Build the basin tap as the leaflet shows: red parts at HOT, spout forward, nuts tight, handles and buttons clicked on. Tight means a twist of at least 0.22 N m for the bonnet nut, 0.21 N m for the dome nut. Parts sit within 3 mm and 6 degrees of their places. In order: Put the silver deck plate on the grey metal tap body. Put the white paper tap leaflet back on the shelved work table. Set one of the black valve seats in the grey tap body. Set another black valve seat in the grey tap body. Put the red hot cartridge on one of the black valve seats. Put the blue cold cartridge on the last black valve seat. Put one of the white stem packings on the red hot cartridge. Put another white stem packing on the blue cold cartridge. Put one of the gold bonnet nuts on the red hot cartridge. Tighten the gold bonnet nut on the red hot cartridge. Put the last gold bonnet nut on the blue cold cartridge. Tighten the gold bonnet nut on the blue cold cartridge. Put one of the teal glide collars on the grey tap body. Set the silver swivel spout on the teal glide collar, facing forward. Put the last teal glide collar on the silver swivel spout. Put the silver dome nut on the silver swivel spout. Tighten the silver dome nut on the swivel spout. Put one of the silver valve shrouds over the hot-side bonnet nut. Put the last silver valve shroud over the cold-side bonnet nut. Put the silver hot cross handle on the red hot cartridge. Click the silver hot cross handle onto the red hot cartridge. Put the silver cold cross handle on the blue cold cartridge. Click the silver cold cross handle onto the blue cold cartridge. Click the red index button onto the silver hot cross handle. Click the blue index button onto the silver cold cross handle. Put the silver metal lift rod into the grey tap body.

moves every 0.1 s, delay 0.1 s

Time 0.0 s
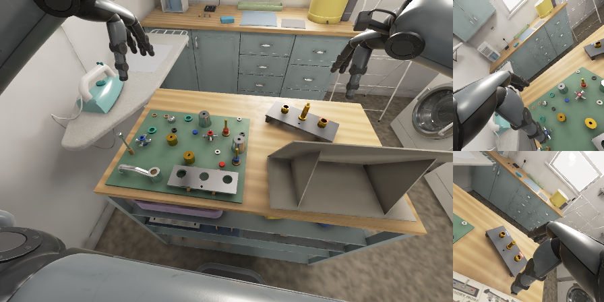C552 R573560358500600501515499599096t517487622i529606624m506607625r482607621e622535261 L446551357500600500485500401096t517513622i529394623m506393625r482393621e384553286 E509552

hold
E491499
E469495
E436489
E403484
E376480
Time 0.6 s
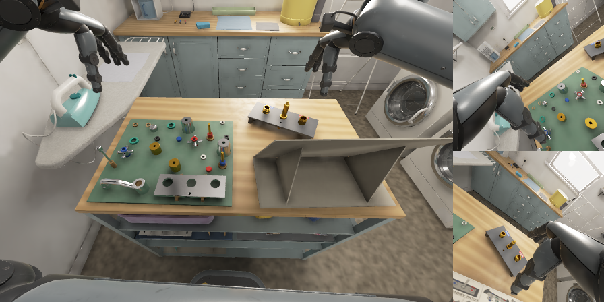C550 R553560368500600501499499600096t517487622i529606624m506607625r482607621e616536280 L426551347500600500501500400096t517513622i529394623m506393625r482393621e377554266 E500551

E360477
E356476
E366478
E388482
E420487
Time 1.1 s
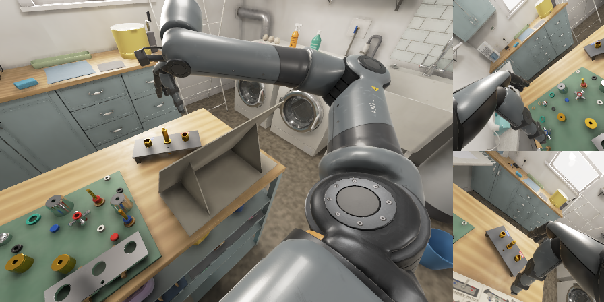C544 R450562367499600500433499574096t517487622i529606624m506607625r482607621e556538344 L369553268500600500567500426096t517513622i529394623m506393625r482393621e385556174 E458544

hold
hold
hold
hold
hold
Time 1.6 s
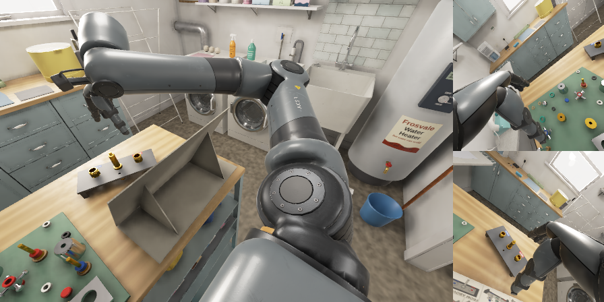C542 R422563353499600500419499559096t517487622i529606624m506607625r482607621e531539352 L364554239500600500581500442096t517513622i529394623m506393625r482393621e400557151 E446542

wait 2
R500499500 L500499500
R500495500e500495500 L500495500e500495500
R500488500e500488500 L500488500e500488500
R500481500e500482500 L500481500e500481500
R501475500e499479500 L501476499e499478501
R501475500e499479500 L501475499e499478501
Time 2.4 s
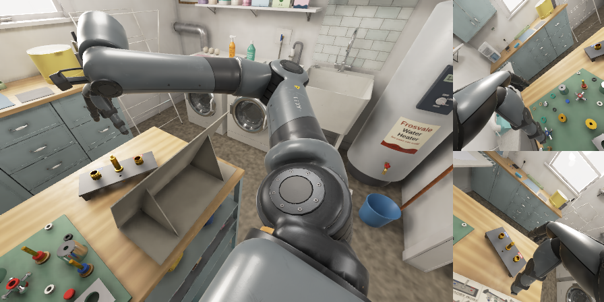C542 R422563353499600500419499559096t517487622i529606624m506607625r482607621e530539352 L364554239500600500581500442096t517513622i529394623m506393625r482393621e400556151 E446542

R500478500e499479500 L500477500e499479501
R500480500e500479500 L500479500e500479501
R500480500e500479500 L500480500e500479500
R500480500e500480500 L500480500e500480500
R500480499e500480500 L500481500e500480500
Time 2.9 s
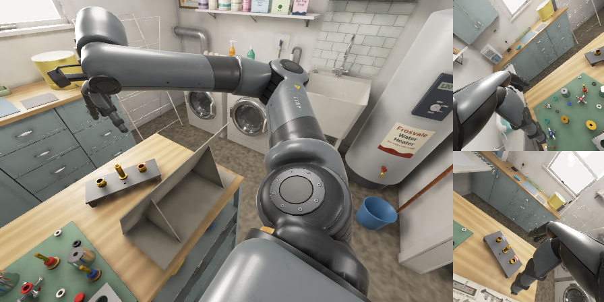C542 R422561353499600500419499559096t517487622i529606624m506607625r482607621e530538352 L364552239500600500581500442096t517513622i529394623m506393625r482393621e400556152 E446542

R500480499e500480500 L500480500e500480500
R500480500e500480500 L500480500e500480500
R500481500e500481500 L500481500e500481500
R500482500e500482500 L500482500e500482500
R500484500e501482500 L500484500e501483499
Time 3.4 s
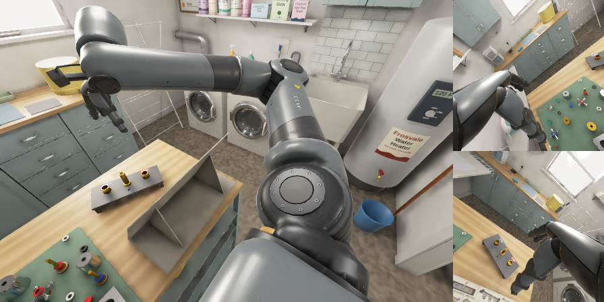C542 R422561353499600500419499559096t517487622i529606624m506607625r482607621e530538352 L364552239500600500581500442096t517513622i529394623m506393625r482393621e400556152 E446542

R500489500e502484500 L500489500e502486498
L501495500
hold
hold
hold
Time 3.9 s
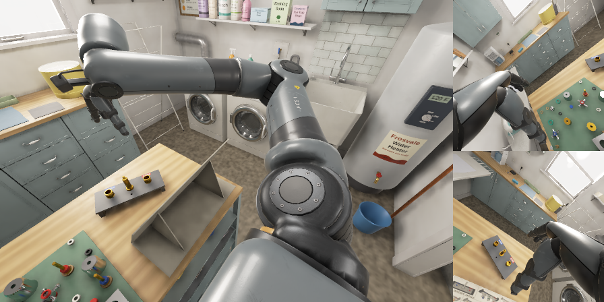C542 R422563353499600500419499559096t517487622i529606623m506607625r482607621e530539352 L364554239500600500581500442096t517513622i529394623m506393625r482393621e400557151 E446542

hold
R501499500
B500500496
B500500490
B500500482
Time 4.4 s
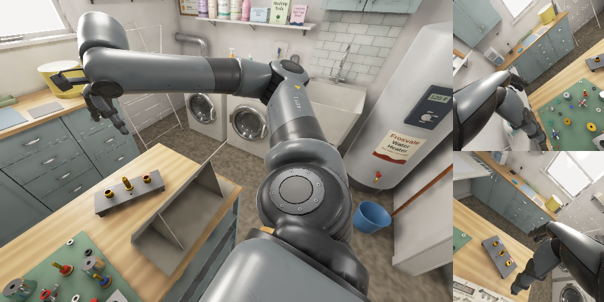C542 R422563353499600500419499559096t517487622i529606623m506607625r482607621e530539353 L364554239500600500581500442096t517513622i529394623m506393625r482393621e400557151 E446542

B500500475
B500500469
B500500464
R502499501 L501499501 B500500458
B500500452
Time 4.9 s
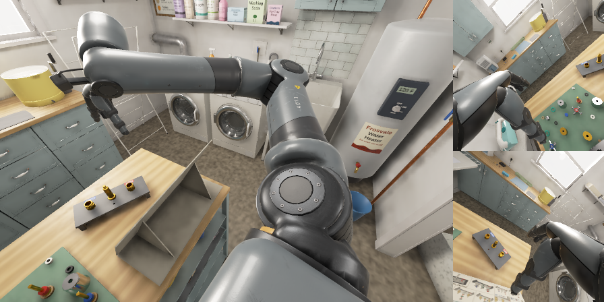C542 R422563353499600500419499559096t517487622i529606623m506607625r482607621e529539353 L365554239500600500581500442096t517513622i529394623m506393625r482393621e401557149 E446542

L500500501 B500500446
B500500442
B500500437
B500500432
R501500500 B500500428
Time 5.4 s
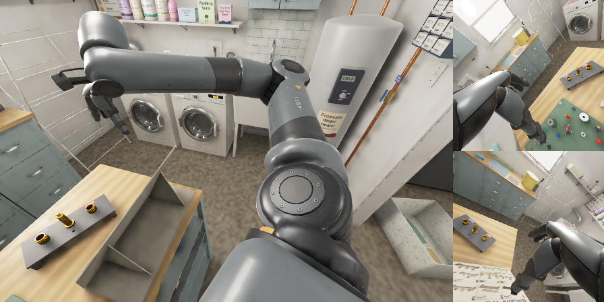C542 R423563353499600500419499559096t517487622i529606623m506607625r482607621e528538353 L364554239500600500581500442096t517513622i529394623m506393625r482393621e402556149 E446542

B500500425
B500500422
B500500419
L501499501 B500500417
R501499500 B500500415
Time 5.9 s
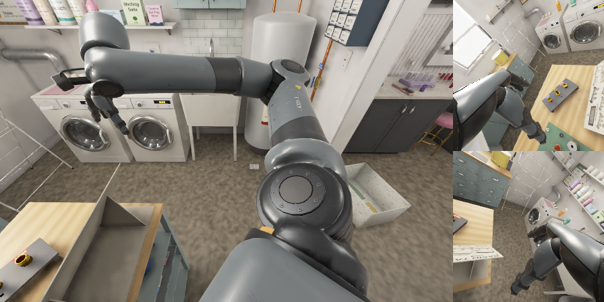C542 R423563353499600500419499559096t517487622i529606623m506607625r482607621e527538353 L364554239500600500581500442096t517513622i529394623m506393625r482393621e402556148 E446542

B500500414
B500500414
R501500500 B500500414
B500500415
B500500416
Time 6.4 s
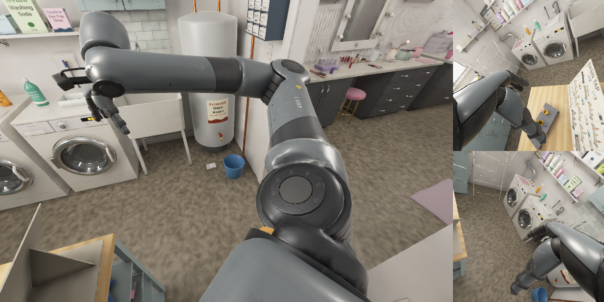C542 R423563353499600500419499559096t517487622i529606623m506607625r482607621e527538353 L364554239500600500581500442096t517513622i529394623m506393625r482393621e402556148 E446542

B500500417
B500500420
B500500422
B500500425
L500500499 B500500429
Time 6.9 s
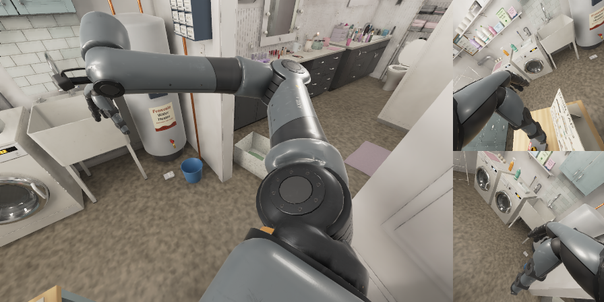C542 R423563353499600500419499559096t517487622i529606623m506607625r482607621e528538353 L364554239500600500581500442096t517513622i529394623m506393625r482393621e402556148 E446542

R500499499 B500500433
B500500438
B500500442
B500500447
R500500499 L500500499 B500500453
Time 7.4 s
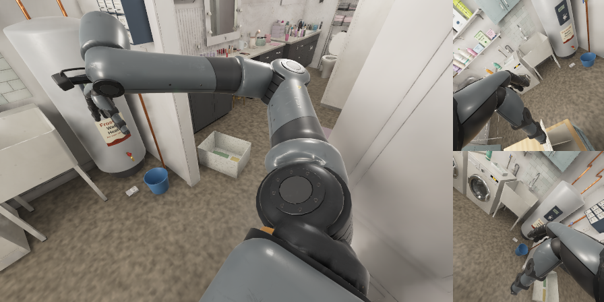C542 R423563353499600500419499559096t517487622i529606623m506607625r482607621e529538353 L364554239500600500581500442096t517513622i529394623m506393625r482393621e401556149 E446542

B500500459
R499500499 L500500498 B500500465
B500500471
B500500478
B500500485
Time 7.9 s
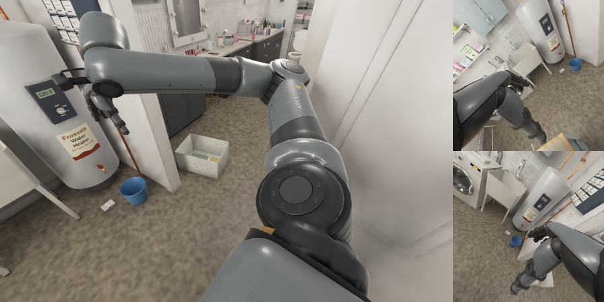C542 R423563353499600500419499559096t517487622i529606623m506607625r482607621e530538352 L364554239500600500581500442096t517513622i529394623m506393625r482393621e400557150 E446542

R499500498 L500500499 B500500491
B501500497
R499499499 B505500500
B512500501
B521500500
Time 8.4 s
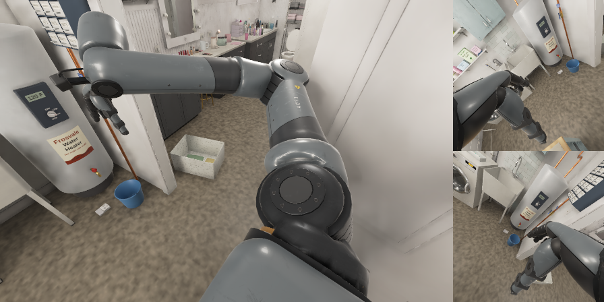C542 R422562353499600500419499559096t517487622i529606623m506607625r482607621e530539353 L364554239499600500581500442096t517513622i529394623m506393625r482393621e400557151 E446542

B529500500
B536500500
B543500500
B549500500
B555500500
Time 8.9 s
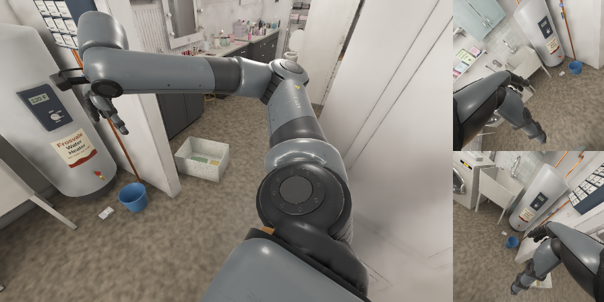C542 R422563353499600500419499559096t517487622i529606623m506607625r482607621e532539351 L364554239500600500581500442096t517513622i529394623m506393625r482393621e402557150 E446542

L499500500 B559500500
B562500500
B565500500
B567500500
B568500500
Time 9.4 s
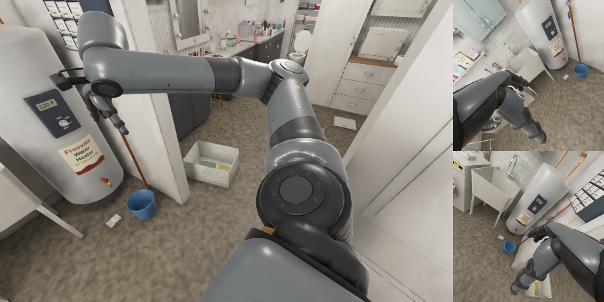C542 R422563353499600500419499559096t517487622i529606623m506607625r482607621e533539350 L364554239500600500581500442096t517513622i529394623m506393625r482393621e403557149 E446542

B567500500
B566500500
B564500500
B560500500
B556500500
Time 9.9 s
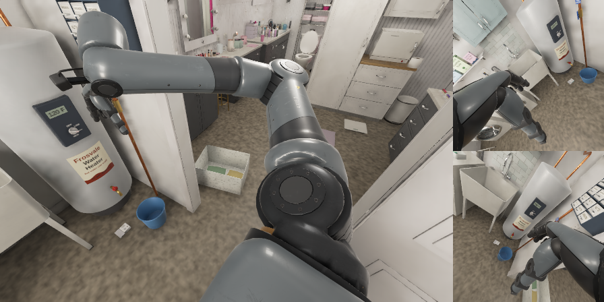C542 R422563353499600500419499559096t517487622i529606623m506607625r482607621e531539352 L364554239500600500581500442096t517513622i529394623m506393625r482393621e400557151 E446542

B551500500
B546500500
B540500500
B533500500
B525500500
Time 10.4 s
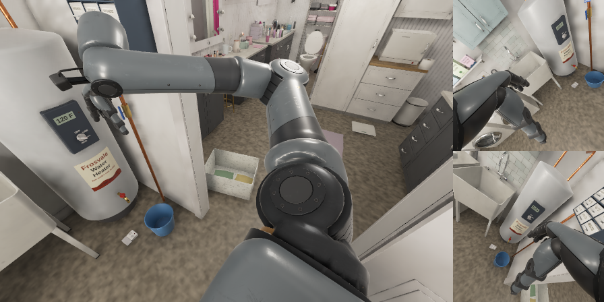C542 R422563353500600500419500559096t517487622i529606623m506607625r482607621e532539351 L364554239500600500581500442096t517513622i529394623m506393625r482393621e402557150 E446542

B517500500
B509500500
B504500501
B503500506
B507500513
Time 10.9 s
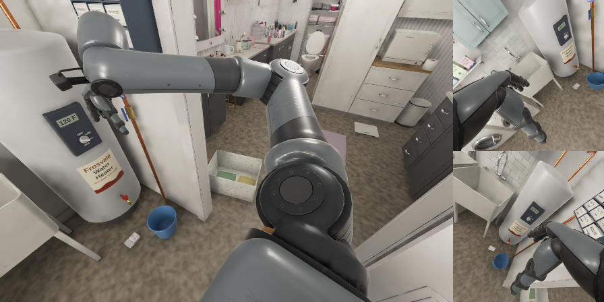C542 R422563353499600500419499559096t517487622i529606623m506607625r482607621e531539352 L364554239500600500581500442096t517513622i529394623m506393625r482393621e400557151 E446542

B512500521
R496502501 L496502501 B516500527
B520501533
B523501539
R499500499 B527501545
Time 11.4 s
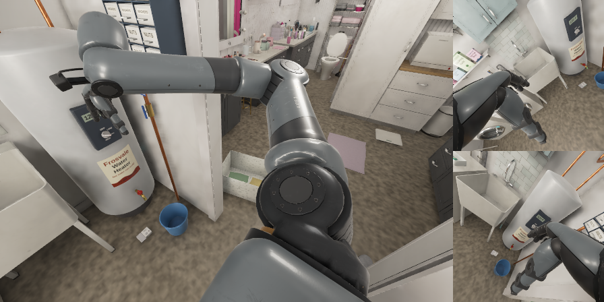C542 R422563353499600500419499559096t517487622i529606623m506607625r482607621e534539351 L364554239500600500581500442096t517513622i529394623m506393625r482393621e400557152 E446542

B531501550
L499500499 B534502555
R497501500 B536502560
B540503565
B543503569
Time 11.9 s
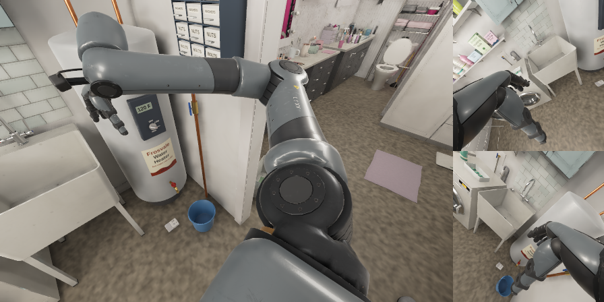C542 R422563352499600500419499559096t517487622i529606623m506607625r482607621e535539350 L364554238500600500581500442096t517513622i529394623m506393625r482393621e400557152 E446542

B544503572
B546503575
R500499499 L500500498 B548504579
B550504581
B551504581
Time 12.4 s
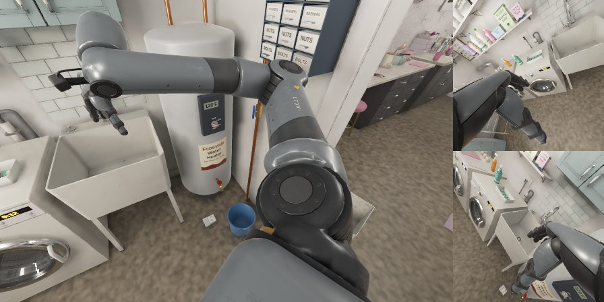C542 R422563352499600500419499559096t517487622i529606623m506607625r482607621e536539350 L364554238499600500581500442096t517513622i529394623m506393625r482393621e400557152 E446542

B552504583
B552505585
B552505585
B552505583
B551504581
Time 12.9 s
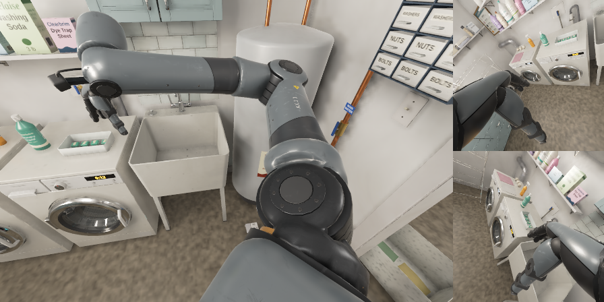C542 R422563352499600500419500559096t517487622i529606623m506607625r482607621e536539350 L364554238500600500581500442096t517513622i529394623m506393625r482393621e400557152 E446542

B550504580
B549504579
B548504578
B546504574
B543504570
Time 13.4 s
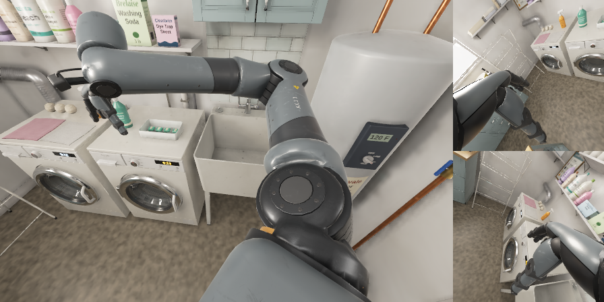C542 R422563352499600500419500559096t517487622i529606623m506607625r482607621e536539350 L364554238500600500581500442096t517513622i529394623m506393625r482393621e400557152 E446542

B541504566
B539503561
B536503555
L501500501 B532503551
B529502546
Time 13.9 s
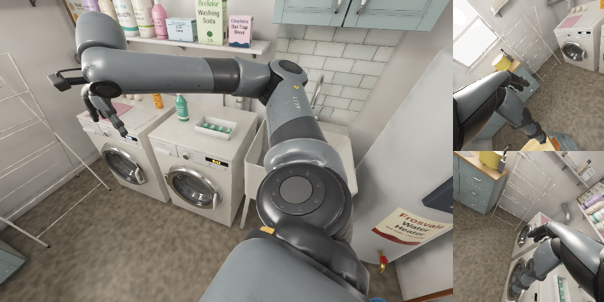C542 R422563352500600500419500559096t517487622i529606623m506607625r482607621e534539351 L364554238500600500581500442096t517513622i529394623m506393625r482393621e400557152 E446542

B526502538
R502499499 B522502532
L502499500 B518501526
R503499500 B515501521
B510501514
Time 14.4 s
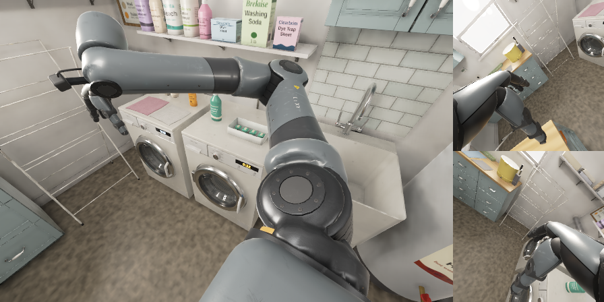C542 R422563353500600500419500559096t517487622i529606623m506607625r482607621e532539352 L364554238500600500581500442096t517513622i529394623m506393625r482393621e401557151 E446542

R503499501 L502499501 B506501510
B503501504
R502499499 B504501503
B509501502
B516501501
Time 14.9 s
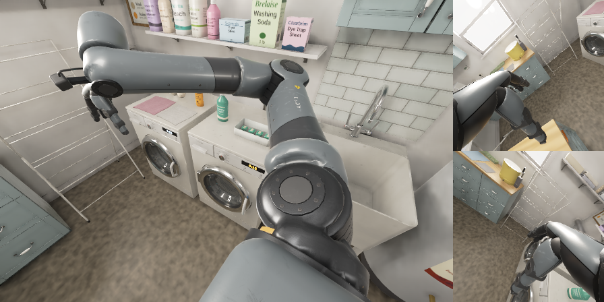C542 R422562353499600500419499559096t517487622i529606623m506607625r482607621e530539352 L364554239499600500581500442096t517513622i529394623m506393625r482393621e399557151 E446542

B524501497
B531501493
B537500490
B543500488
B548499488
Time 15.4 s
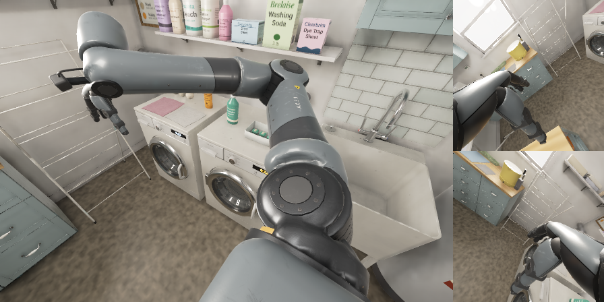C542 R422563353499600500419499559096t517487622i529606623m506607625r482607621e532539351 L364554239500600500581500442096t517513622i529394623m506393625r482393621e402557150 E446542

B553499488
B557498489
B561498491
B565498493
B566498495
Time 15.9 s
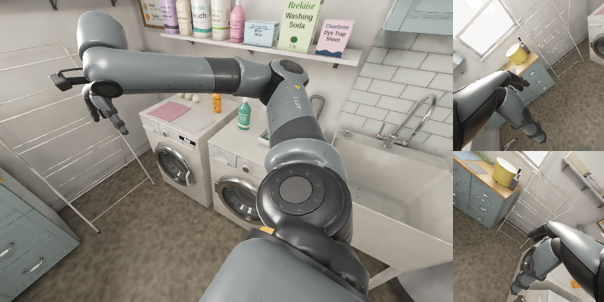C542 R422563353499600500419499559096t517487622i529606623m506607625r482607621e533539351 L364554239500600500581500442096t517513622i529394623m506393625r482393621e403557149 E446542

B568498496
B569498497
B568498498
B568498499
B567498501
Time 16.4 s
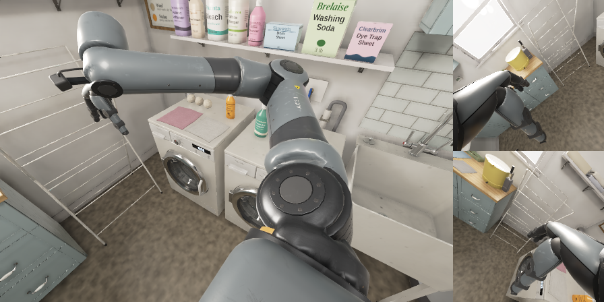C542 R422563353499600500419499559096t517487622i529606623m506607625r482607621e531539352 L364554239500600500581500442096t517513622i529394623m506393625r482393621e400557151 E446542

B564499502
B561499502
B557499502
B552499501
B548499502
